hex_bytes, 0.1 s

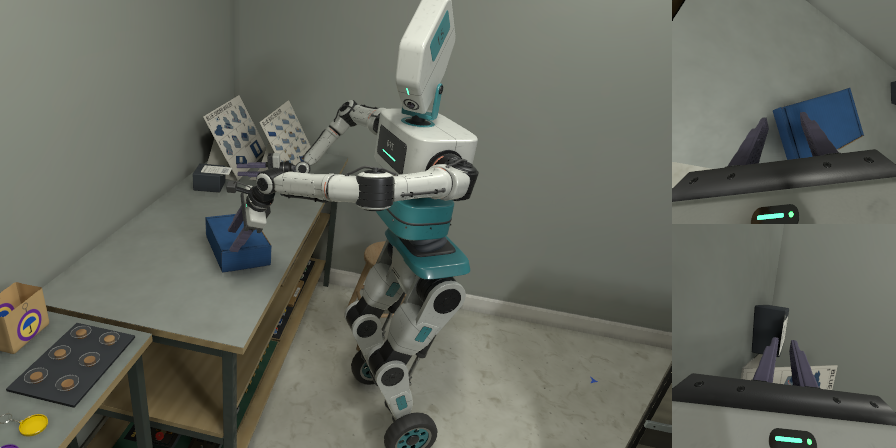R -323 778 1911, -99 10 0, -10 -99 0, 22. L -232 732 1267, -42 86 28, -24 -41 88, 60. Base. Camera 1663, 4 46 89, 100 -9 0

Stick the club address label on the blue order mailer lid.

80C7ED845800800800D3D800800800800800800887800800800
